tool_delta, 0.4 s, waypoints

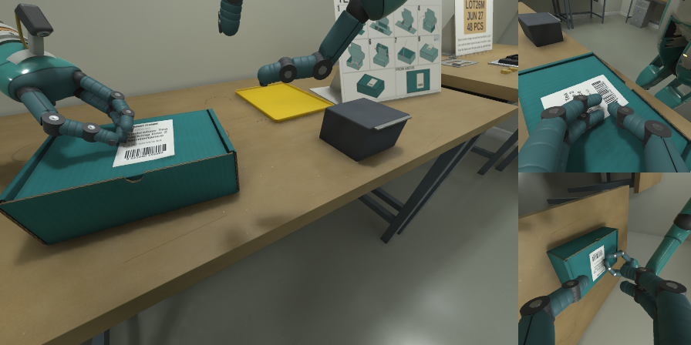R -4 27 212, -83 56 1, -55 -81 -22, 40, tips 0 -29 145, 12 28 146, -12 28 147. L -203 134 248, 78 55 -30, -30 -9 -95, 5, tips 0 12 145, 12 -12 147, -12 -7 145. Base. Head 0 40. Camera 235, 0 64 77, 100 0 0

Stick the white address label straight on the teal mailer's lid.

R500498501500500500501t500500500i500499500m500499500 L506507500499499499503t500501500i500501500m500494502 B500500500 E499500
